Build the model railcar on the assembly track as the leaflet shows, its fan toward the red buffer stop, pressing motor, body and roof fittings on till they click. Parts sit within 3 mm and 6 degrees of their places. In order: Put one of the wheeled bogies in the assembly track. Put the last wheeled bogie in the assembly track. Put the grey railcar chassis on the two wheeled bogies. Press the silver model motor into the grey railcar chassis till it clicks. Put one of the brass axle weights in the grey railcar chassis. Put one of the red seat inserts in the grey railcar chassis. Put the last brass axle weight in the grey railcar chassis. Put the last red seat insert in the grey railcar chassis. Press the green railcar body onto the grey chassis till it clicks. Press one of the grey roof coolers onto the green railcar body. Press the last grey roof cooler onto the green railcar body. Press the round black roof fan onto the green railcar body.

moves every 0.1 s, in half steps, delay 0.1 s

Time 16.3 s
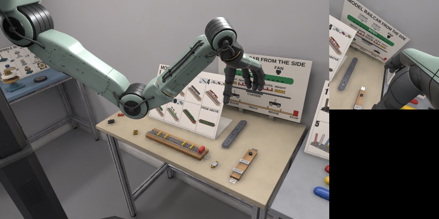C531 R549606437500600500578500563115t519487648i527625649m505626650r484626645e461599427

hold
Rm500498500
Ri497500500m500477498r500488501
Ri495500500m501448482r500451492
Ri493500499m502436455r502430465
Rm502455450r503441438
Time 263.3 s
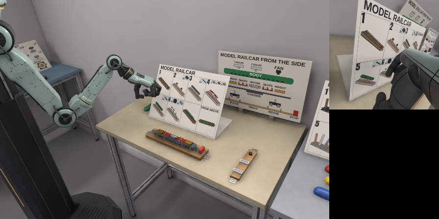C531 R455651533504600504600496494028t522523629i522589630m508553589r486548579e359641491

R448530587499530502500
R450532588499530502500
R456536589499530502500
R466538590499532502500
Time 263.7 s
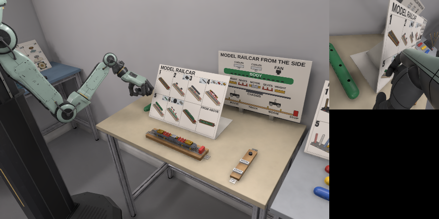C531 R444659553504600502595496470028t522523629i522589630m508553589r486548579e357639500

R489538584498530501500
R510538576498528501500
R525534565499526502500
R540528551499522502500
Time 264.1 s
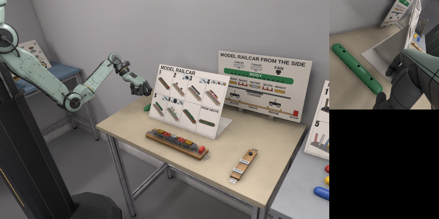C531 R444667570504600499586496449028t522523629i522589630m508553589r486548579e363632515

R549524541499518502500
R553524534500516500500
R554522528500514500500
R554520524502512501500
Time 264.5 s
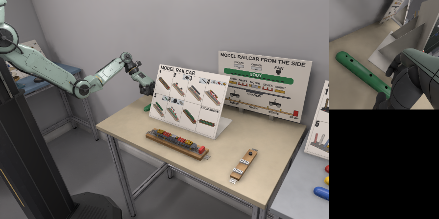C531 R455673578503600497579496438028t522523629i522589630m508553589r486548579e374621527

R543520516502510501500
R531522509500508500500
R518516503
R508504500502500499500
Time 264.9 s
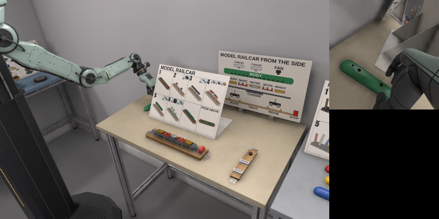C531 R463677581502600497575496434028t522523629i522589630m508553589r486548579e381612533

hold
hold
R502516492
R506532487500498500500
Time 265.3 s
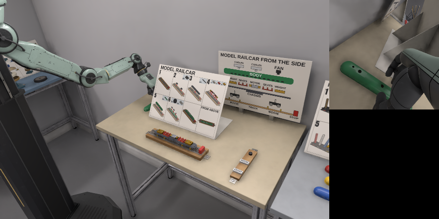C531 R463678580503600498575497434028t522523629i522589630m508553589r486548579e381613533

R505536489
R503532497
R500524500
R500516500
